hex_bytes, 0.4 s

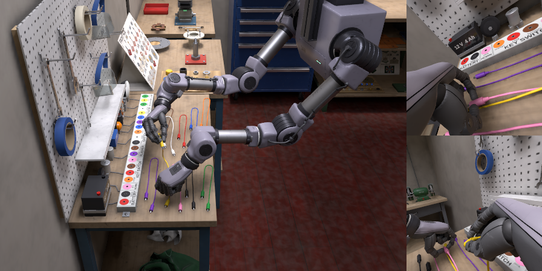R -150 863 1249, 30 63 -71, -76 -29 -58, 3, tips 16 38 124, 21 57 125, 5 56 125, -12 43 56, -28 40 51. L -114 981 1090, -8 100 -1, 92 8 37, 0, tips 15 -36 108, 22 -56 110, 5 -44 67, -11 -40 59, -27 -38 54. Base. Camera 1000, 0 56 83, 100 0 0

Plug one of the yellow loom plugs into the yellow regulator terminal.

800800800800800800FFF80080080080080080080080080080080080080080080087969F87270D7E5A2DFFF8008008008008008008008007EA7FF7FD7EA8007F37F2800800800
